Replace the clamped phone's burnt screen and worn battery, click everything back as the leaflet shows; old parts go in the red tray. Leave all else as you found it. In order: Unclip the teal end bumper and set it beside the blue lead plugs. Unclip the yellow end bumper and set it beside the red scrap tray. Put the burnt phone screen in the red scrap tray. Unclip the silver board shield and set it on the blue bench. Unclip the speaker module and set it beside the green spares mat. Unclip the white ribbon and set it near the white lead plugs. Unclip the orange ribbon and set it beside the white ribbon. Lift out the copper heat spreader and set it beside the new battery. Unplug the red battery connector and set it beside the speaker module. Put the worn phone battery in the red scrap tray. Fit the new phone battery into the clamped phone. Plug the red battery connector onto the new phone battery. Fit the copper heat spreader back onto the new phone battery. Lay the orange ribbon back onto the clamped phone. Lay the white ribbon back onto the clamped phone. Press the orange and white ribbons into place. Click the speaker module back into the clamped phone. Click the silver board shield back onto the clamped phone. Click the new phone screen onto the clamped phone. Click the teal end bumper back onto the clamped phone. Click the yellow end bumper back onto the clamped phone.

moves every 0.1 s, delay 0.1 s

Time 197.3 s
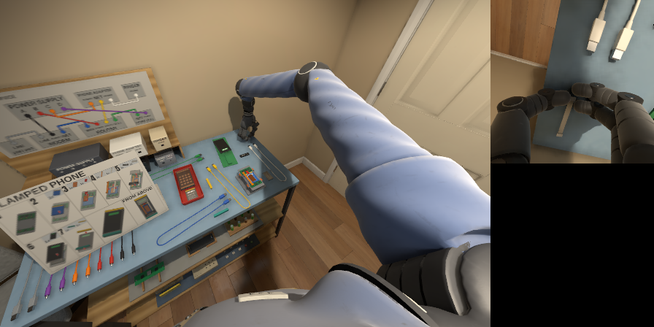C546 R504673485500600500426500433002t500486658i515508659m485513660e552550392 E485545

R499486499
R500490498
hold
hold
hold
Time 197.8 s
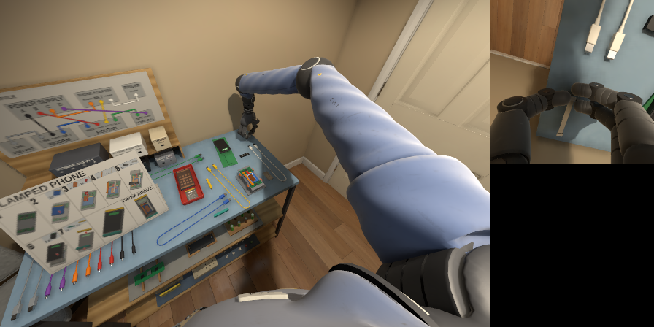C546 R505669485500600500426500433002t500486658i515507659m485513661e553547392 E485545

R499498498
hold
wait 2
R500488497
R500477494t500503500m500494497
R502467483
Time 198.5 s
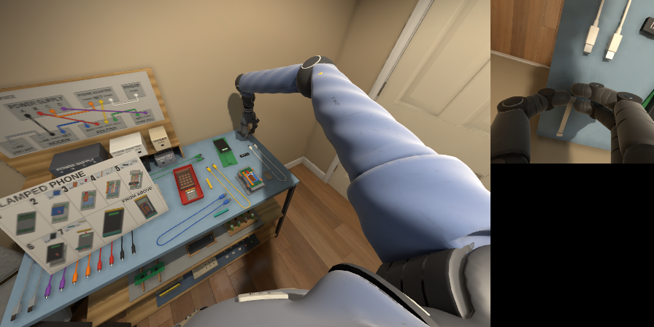C546 R504667484500600500426500433002t500486658i515507659m485513661e553546392 E485545

R503466469
R506475455
R507487447500499500500t500504498i500499500m500494497e546485493
R508496443e545490492
R507499443e542494491
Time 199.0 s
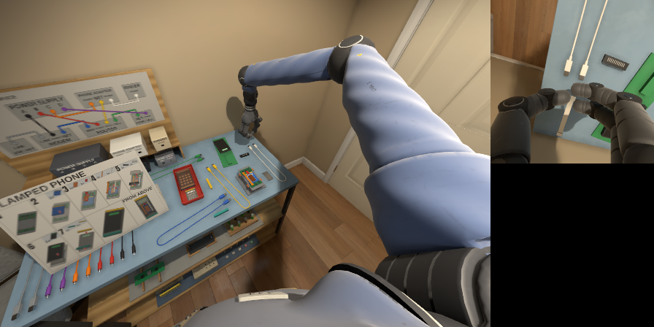C545 R507656465501600502426502433001t500486659i515507659m485513660e574534389 E485545

R507500442e538499491
R507500442e536500490
R507499442499500501500e533500490
R507499442e531500490
R507498442
